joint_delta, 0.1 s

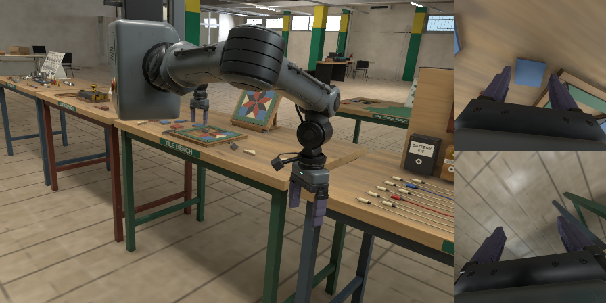R joints -24 101 8 122 -71 0 125, 332 -450 55, 0 0 -100, 0 100 0, 94. L joints 102 74 -123 59 -72 14 -63, 401 701 33, 0 0 -100, 67 -75 0, 67. Torso joints 404. Base. Camera -165 -1126 460, 36 88 -30, 93 -36 5

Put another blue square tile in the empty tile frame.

L483497500498516505505500 B500500500
